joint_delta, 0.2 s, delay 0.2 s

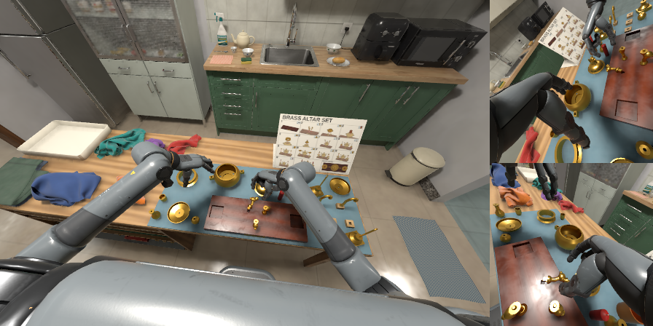R joints 6 19 -32 110 37 -70 8, 454 -16 147, -28 24 -93, 78 62 -8, 30, tips 17 14 124, 26 77 125, 6 44 75, -13 40 66. L joints -7 53 -14 129 55 -61 -11, 455 233 215, 1 0 -100, -70 71 0, 96, tips 17 13 122, 29 -106 123, 6 -107 125, -18 -107 121. Torso joints 806. Base. Camera 125 9 773, 60 7 -80, 11 -99 0

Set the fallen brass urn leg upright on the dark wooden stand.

R549475523326659541393484t500511500i499488500m500500500r500500500 L500500500500501500499500
